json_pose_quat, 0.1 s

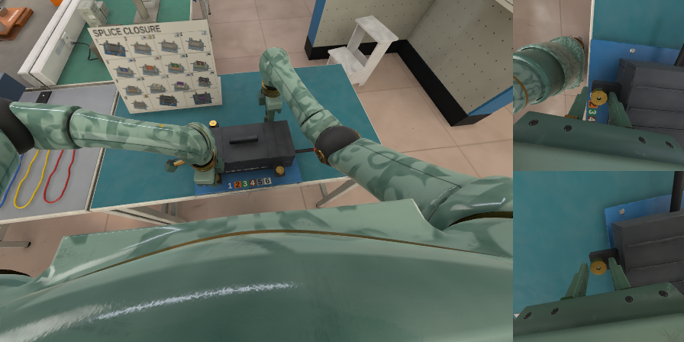R 560 -104 89, 0 1 -100, -100 -6 0, 37. L 325 109 87, 0 0 -100, 100 -9 0, 35. Base. Camera 104 -6 614, 40 -4 -92, -10 -99 0
{"right": {"position": [0.560, -0.104, 0.089], "rotation": [0.004, -0.729, 0.685, 0.001], "gripper": 0.037}, "left": {"position": [0.325, 0.109, 0.087], "rotation": [0.002, 0.739, 0.673, -0.002], "gripper": 0.035}, "base": [0.000, 0.000, 0.000]}

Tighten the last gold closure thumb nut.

{"right": {"position": [0.560, -0.104, 0.087], "rotation": [0.006, -0.870, 0.492, -0.002], "gripper": 0.042}, "left": {"position": [0.326, 0.109, 0.086], "rotation": [0.002, 0.558, 0.830, -0.001]}}
